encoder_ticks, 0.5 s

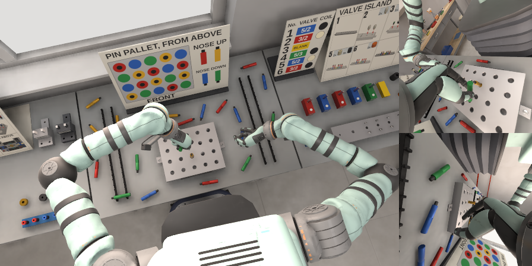R joints 15 65 -35 117 116 -49 -105, 369 -185 76, 60 37 -71, -53 85 0, 13, tips 13 21 104, 13 58 106, 6 36 60. L joints 71 42 -72 104 123 -78 -28, 362 32 129, 3 11 -99, 50 86 11, 1, tips 12 -30 104, 13 -51 106, 5 -37 55. Torso joints 326. Base. Camera 145 22 1088, 25 -6 -97, -24 -97 0
2216,2793,1647,3382,3370,1494,858,13,13,21,104,13,58,106,6,36,60,2855,2523,1229,3226,3452,1156,1725,1,12,-30,104,13,-51,106,5,-37,55,326,0,0,2048

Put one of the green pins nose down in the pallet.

2052,2889,1730,3405,2898,1769,1383,13,13,21,104,13,57,106,5,36,62,2898,2361,1126,3073,3538,1278,2163,0,13,-37,102,14,-44,104,5,-37,55,326,0,0,2048
